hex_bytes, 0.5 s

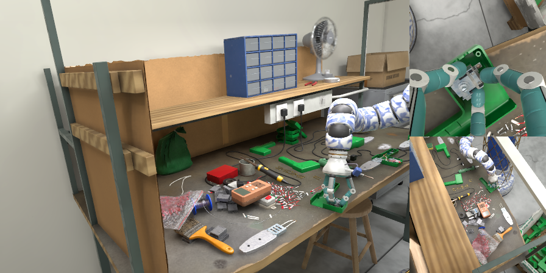R 411 527 888, -15 95 -28, -97 -8 24, 24, tips 0 -24 146, 10 6 142, -20 12 146. Camera 555, -2 27 96, 100 9 0

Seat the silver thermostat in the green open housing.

8107F17F58098037E1C4F7FA75D82B83A82280178B886827
